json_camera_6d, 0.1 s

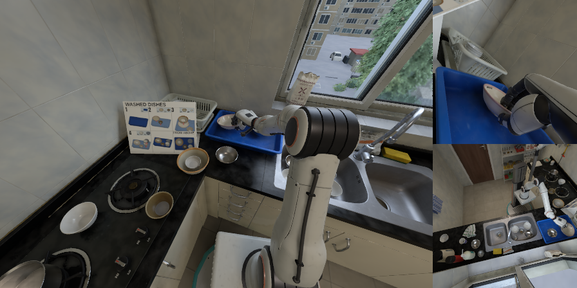R 131 -112 954, -18 34 92, -37 -89 25, 0, tips 21 62 175, 32 82 177, 8 82 175, -14 61 79, -31 60 72. Base. Camera 1480, 0 -70 -71
{"arm": {"position": [0.131, -0.112, 0.954], "rotation": [-0.910, 0.297, -0.291, -0.372, -0.893, 0.254], "gripper": 0.000, "thumb": [0.021, 0.062, 0.175], "index": [0.032, 0.082, 0.177], "middle": [0.008, 0.082, 0.175], "ring": [-0.014, 0.061, 0.079], "little": [-0.031, 0.060, 0.072]}, "base": [0.000, 0.000, 0.000]}

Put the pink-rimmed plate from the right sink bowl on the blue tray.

{"arm": {"position": [0.132, -0.102, 0.964], "rotation": [-0.910, 0.295, -0.291, -0.371, -0.893, 0.253], "gripper": 0.000, "thumb": [0.024, 0.080, 0.168], "index": [0.030, 0.068, 0.171], "middle": [0.008, 0.070, 0.168], "ring": [-0.014, 0.062, 0.079], "little": [-0.031, 0.060, 0.072]}, "base": [0.000, 0.000, 0.000]}
